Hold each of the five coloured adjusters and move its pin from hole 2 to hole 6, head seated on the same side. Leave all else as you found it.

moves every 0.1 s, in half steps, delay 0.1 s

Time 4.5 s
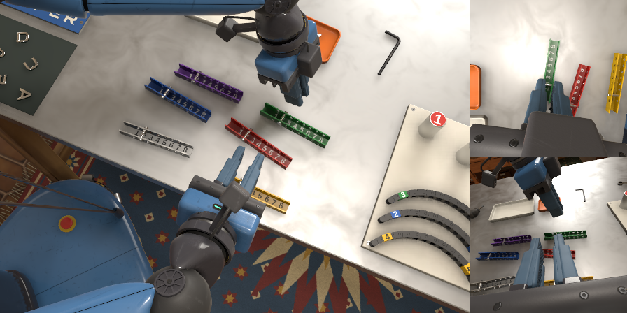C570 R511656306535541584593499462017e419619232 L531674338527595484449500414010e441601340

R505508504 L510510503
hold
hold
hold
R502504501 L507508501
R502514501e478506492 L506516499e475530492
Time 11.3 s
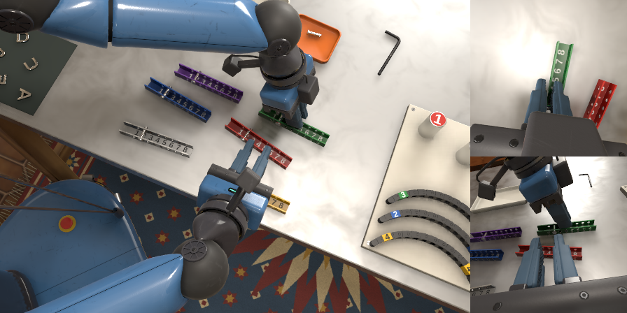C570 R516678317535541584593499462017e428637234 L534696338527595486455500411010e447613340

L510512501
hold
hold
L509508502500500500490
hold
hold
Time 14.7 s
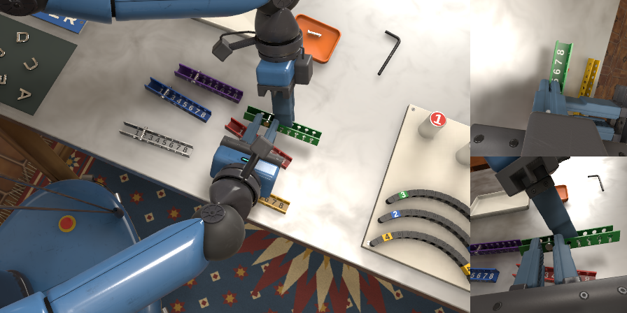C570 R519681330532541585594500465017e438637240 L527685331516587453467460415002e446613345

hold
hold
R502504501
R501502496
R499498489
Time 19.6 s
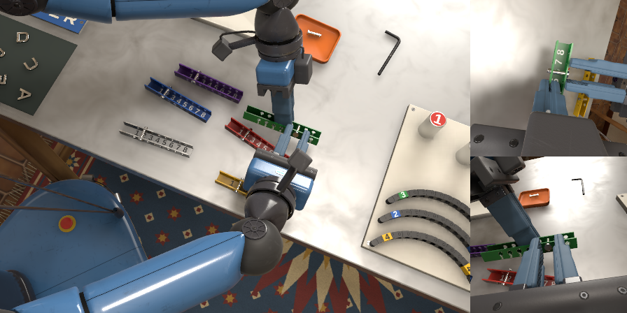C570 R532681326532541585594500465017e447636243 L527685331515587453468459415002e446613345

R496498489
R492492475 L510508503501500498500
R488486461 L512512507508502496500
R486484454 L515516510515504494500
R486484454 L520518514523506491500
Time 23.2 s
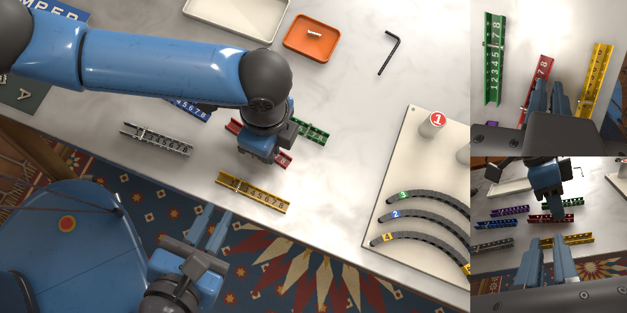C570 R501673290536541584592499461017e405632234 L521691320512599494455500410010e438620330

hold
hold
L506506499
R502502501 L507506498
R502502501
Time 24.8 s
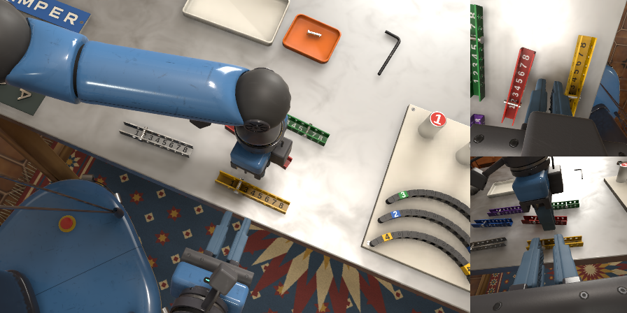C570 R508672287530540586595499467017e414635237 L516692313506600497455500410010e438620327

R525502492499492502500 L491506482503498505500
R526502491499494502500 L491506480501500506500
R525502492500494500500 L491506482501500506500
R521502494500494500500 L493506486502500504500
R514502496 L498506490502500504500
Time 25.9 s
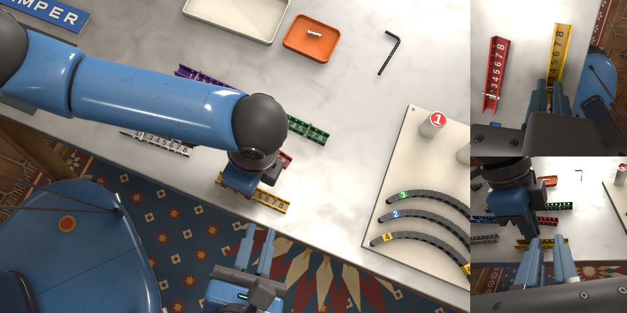C570 R516671283523541588597498475017e426636238 L512691307499600500456500410010e438620323

R505506504
hold
hold
hold
L507508501
L513510500500498500500
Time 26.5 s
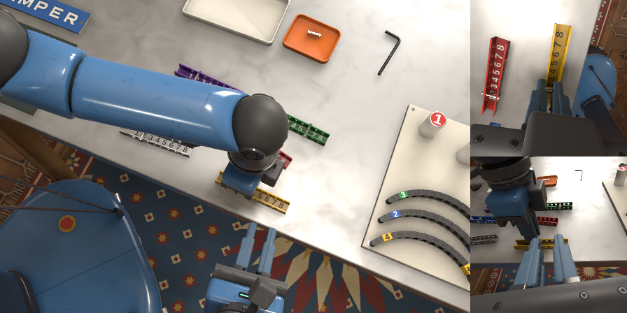C570 R516671283523541588597498475017e426636238 L512692307499600500456500410010e438620323

L518512500500496500500
L520514498500496500500
L520516498
L517518498498498499500
L511520499
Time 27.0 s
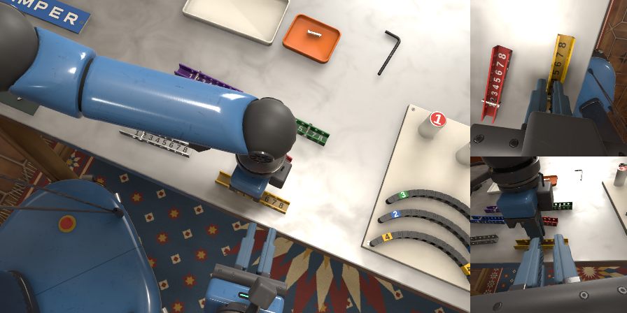C570 R516671283523541588597498475017e426636238 L515694307499600500458500409010e442616323

L508522499
L506522499
L506518499
hold
hold
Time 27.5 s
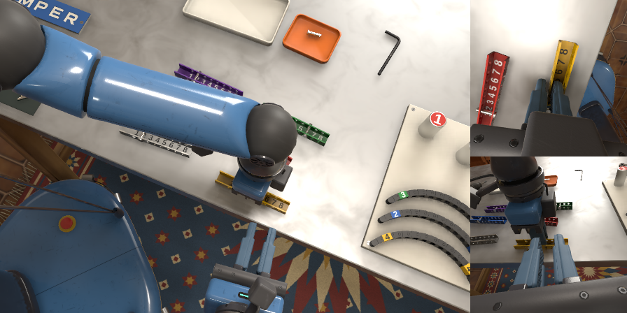C570 R516671283523541588597498475017e426636238 L516698306500600500459500409010e444615322

L506506499500500500490
hold
hold
hold
hold
hold
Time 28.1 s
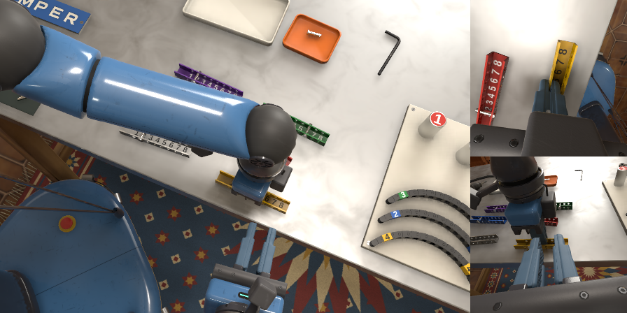C570 R516671283523541588597498475017e426636238 L515698306500600500459500409002e444615322

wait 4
L507508501
hold
hold
L506498502
L506488502
L504478501496498502500
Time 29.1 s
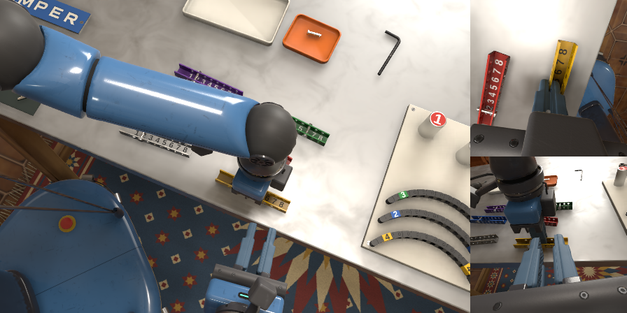C570 R516671283523541588597498475017e426637238 L516696307500600500459500409002e444615322

R499506504 L503474500492496504500
R487514518 L504478501482492506500
R474526538500498500500 L506486502475490508500
R465536557 L507490504472488508500
R462542567 L507492504472488508500
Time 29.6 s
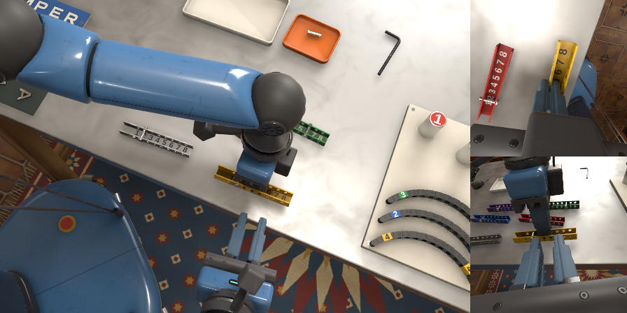C570 R512675289523541588597498476017e424636237 L515690307496599485465485408002e443616326

R474536562 L507494504471488507500
R492528548 L507494504472488508500
R502520533 L506496502479492506500
R506514521 L509498502486494504500
R507508511 L507502501
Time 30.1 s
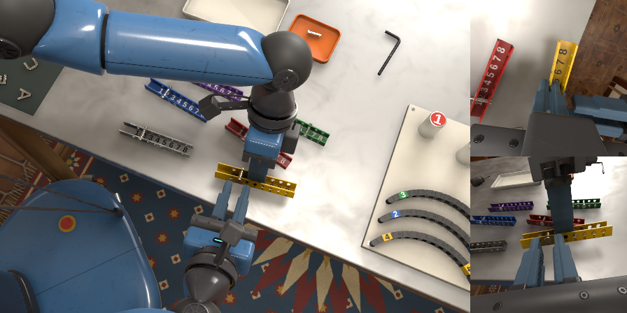C570 R508682302523541589597498476017e422636235 L516687308492592462476462411002e446614332

L507504501497500500500
hold
hold
R501506508
R503508515500500497500
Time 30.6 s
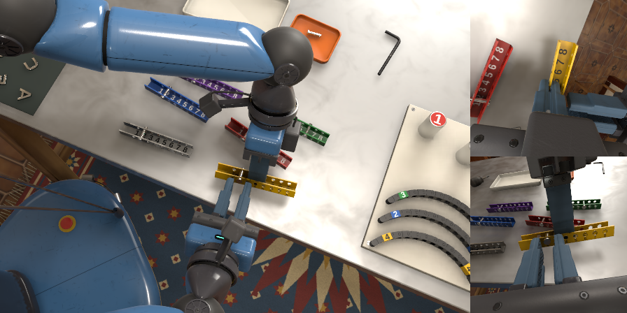C570 R508682303523541589597498476017e423636235 L516686307492591460477460412002e446614333

R504508514
R505506509500500500500
R503506505
R502506504
R500506503500500500483
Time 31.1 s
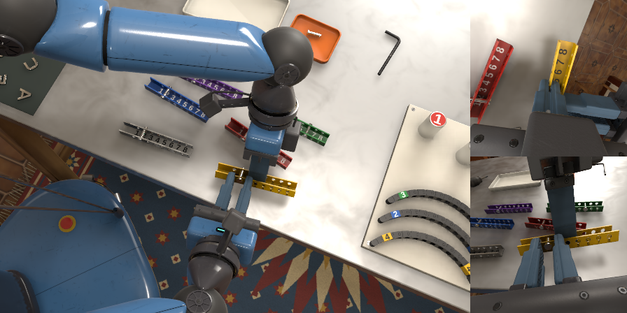C570 R509683306523540589597497476017e424636234 L516687308492592460477460411002e446614333

hold
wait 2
R503504503
hold
hold
R501502496
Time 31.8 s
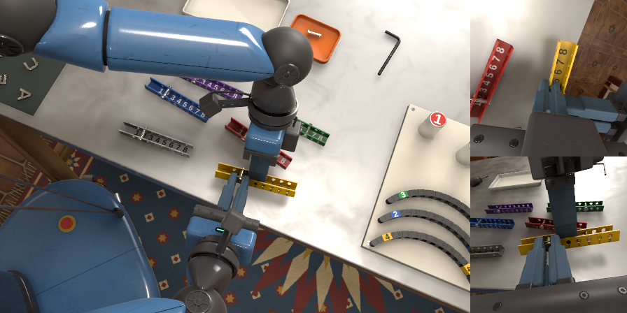C570 R508683306523540589597497476009e424636234 L516686308492592460477460411002e446614333

R499498489
R497494479
R495492475
R496492476
R498494483
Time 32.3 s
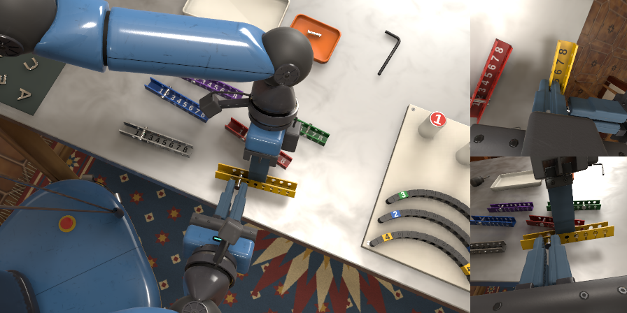C570 R507681302523540589597497476009e422636234 L516686307492591460477459412002e446614333

R505498488
R515500489
R532502490
R545502490
R549502491
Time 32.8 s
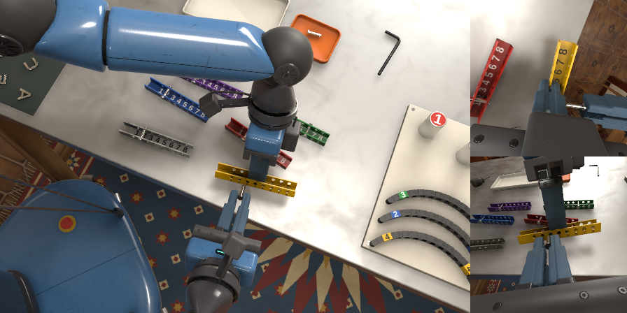C570 R510679298523540589597497476009e423636236 L516686308492591460477460412002e446614333

R545504493
R531506500
R517508504
R509506505
R503506505
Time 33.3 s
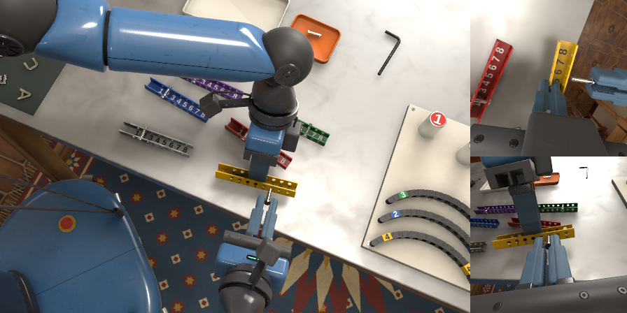C570 R519680296523540589597497476008e432637237 L516686308492591460477460412002e446614333

hold
hold
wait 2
R502504504
R502506507
R504506508
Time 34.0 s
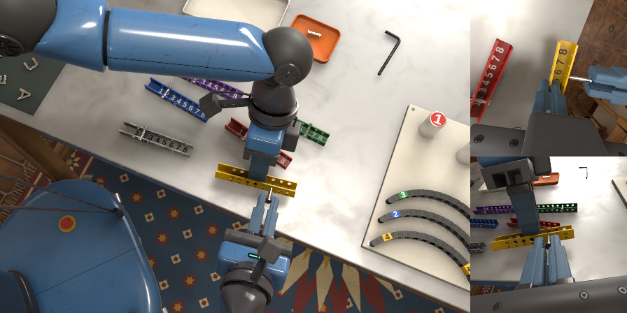C570 R519680297523540589597497476008e432637237 L516686308492591460477460412002e446614333

R503506505
hold
hold
hold
R504506508
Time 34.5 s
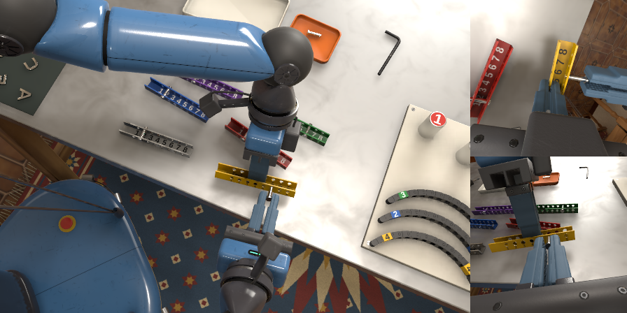C570 R520680298523540589597497476008e432637237 L516686308492591460477460412002e446614333

R506510515
R506512515
R507510514
R505508512
R505508509
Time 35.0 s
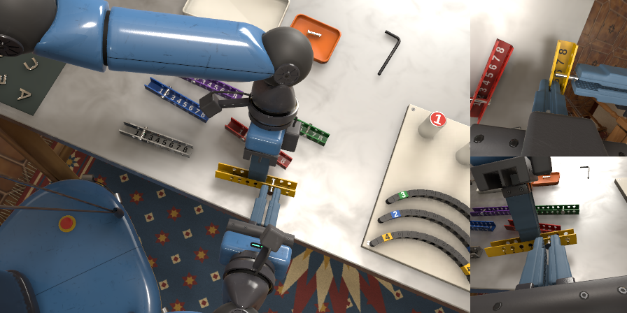C570 R521682301523540589597497476008e434637237 L516686308492592460477460411002e446614333

R505508509
R505508509
R504508508
hold
hold
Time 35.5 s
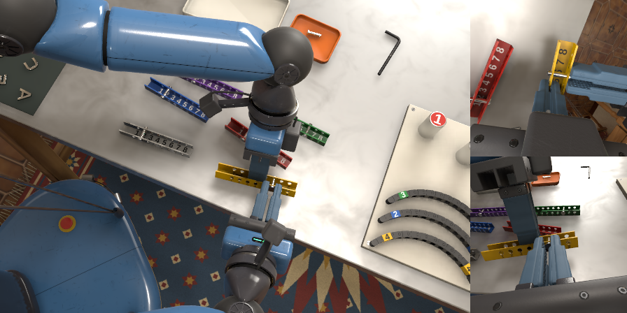C570 R521683303523540589597497476009e435637237 L516686308492591460477460411002e446614333

R503504503500500500510
R503504503500500500509
hold
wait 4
R498500493
R494494479
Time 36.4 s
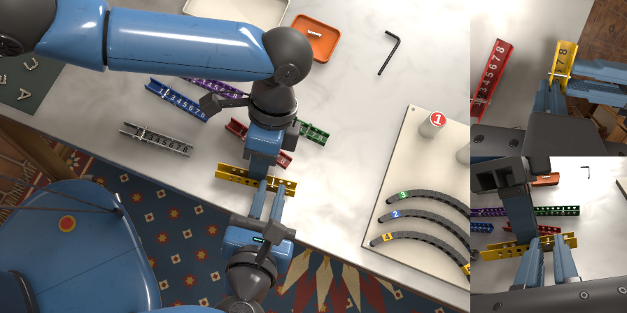C570 R521683303523540589597497476017e435637237 L516686308492591460477460411002e446614333

R492486460 L507508501506502499500
R489478444 L506512499511504499500
R485472433 L504514498519508495500
R484472429 L504518498525512492500
R486478442 L504520498529512490500
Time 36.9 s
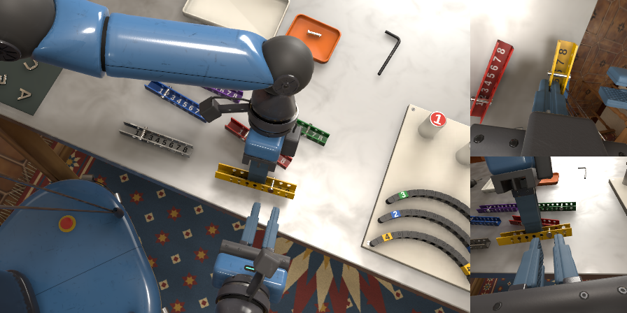C570 R518677290523540588597497476018e429637237 L516688307493595468473467409002e445614331

R494484461 L505520497530512492500
R500494482 L507520498529512493500
R501502496 L506520499526510493500
L506528499519508495500
L506534499510506498500
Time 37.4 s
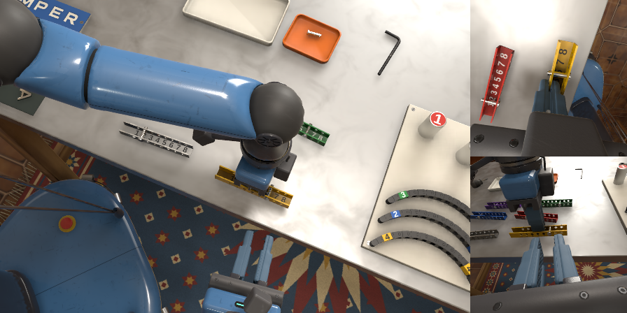C570 R515673281523540589597497476018e426636238 L515692307499600495461495408002e442616324

L508530499504502498500
L506524499
L506518499
L506514499500500500510
L506508499500500500508
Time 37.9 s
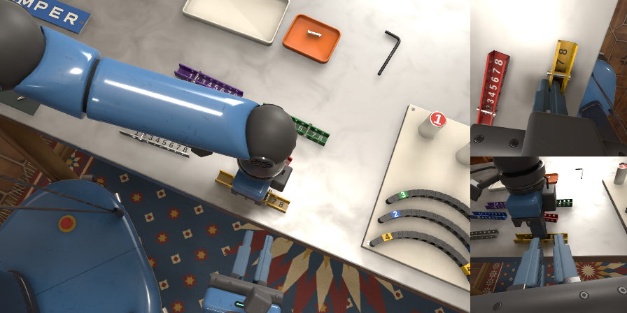C570 R515673281523540589597497476018e426636238 L515697307500600500459500409002e444615322

L506508499
L507508501499500502500
hold
hold
L506506499
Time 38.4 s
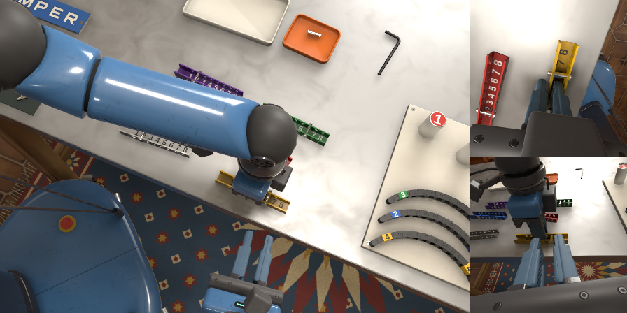C570 R515673281523540589597497476018e426636238 L516698307500600500459500409010e444615322

hold
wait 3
L506496499
L504484501
L503474505500502500500
L504474514500504500500
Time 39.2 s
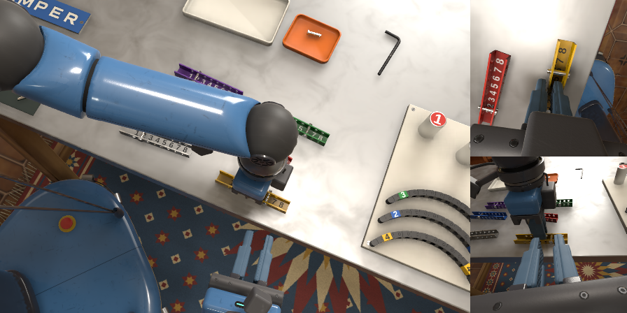C570 R515673281523540589597497476018e426636238 L516695306500600500459500409010e443616322

L505486538500510500500
L503500562500518503500
L503508581500522503500
L505510585500524500500
L503510568500520500500
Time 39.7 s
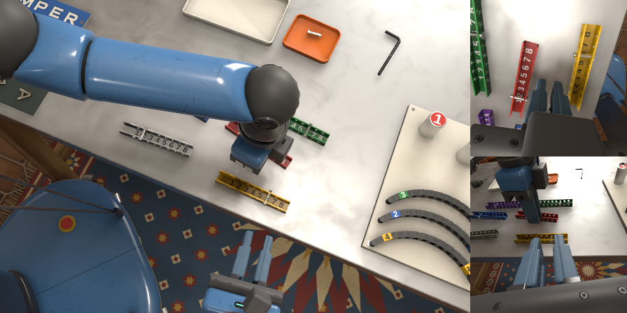C570 R515673281523540589597497476018e426636238 L515691319500600500448500414010e440618328

L503508544500512500500
L503506521
L505506507
hold
hold
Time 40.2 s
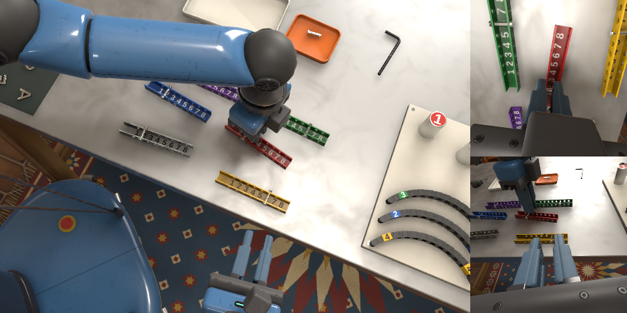C570 R515673281523540589597497476018e426636238 L515692330500600500440500420010e440619333

R503504503 L507508501
L513510500
L518514497500498500500
L519516495500496500500
L518516497
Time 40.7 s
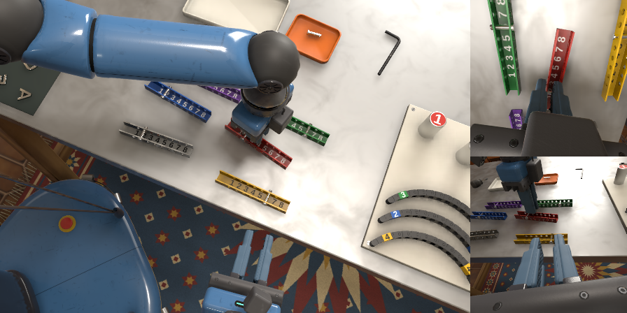C570 R515673281523540589597497476018e426636238 L517693329500600500441500420010e442617332

L515518497500498500500
L511520499
L508524499
L508522499
L507518501
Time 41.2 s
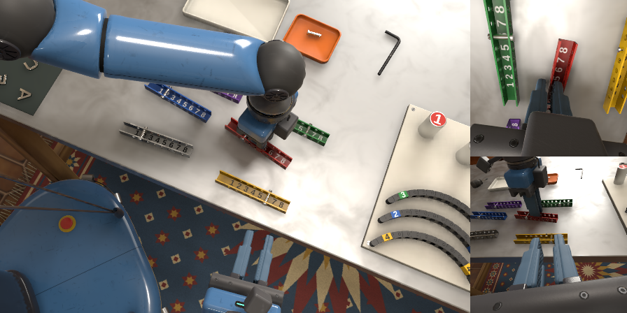C570 R515673281523540589597497476018e426636238 L518696329500600500442500419010e446614332

hold
hold
L507508501500500500490
hold
hold
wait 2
